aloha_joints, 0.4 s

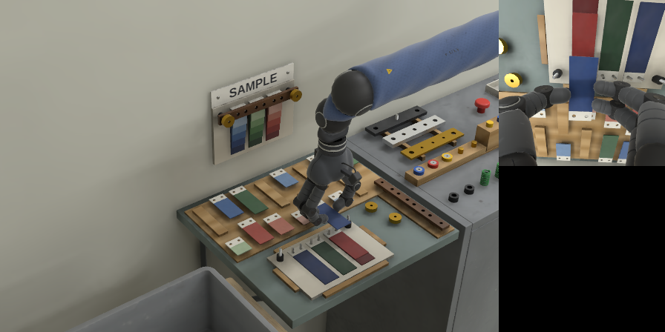R joints 136 27 -116 114 -71 35 90, 655 -84 58, 0 -1 -100, 12 99 -1, 32, tips 0 -28 159, 15 26 160, -15 26 160. Torso joints 431. Base. Camera -318 1038 1225, 61 -55 -57, -67 -74 0
[2.371, 0.469, -2.023, 1.990, -1.244, 0.612, 1.575, 0.21, 0.000, -0.028, 0.159, 0.015, 0.026, 0.160, -0.015, 0.026, 0.160, 0.431, 0.000, 0.000, 0.000]

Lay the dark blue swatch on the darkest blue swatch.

[2.346, 0.369, -1.928, 2.016, -1.203, 0.622, 1.749, 0.11, 0.000, -0.025, 0.157, 0.015, 0.023, 0.159, -0.015, 0.025, 0.160, 0.430, 0.000, 0.000, 0.000]
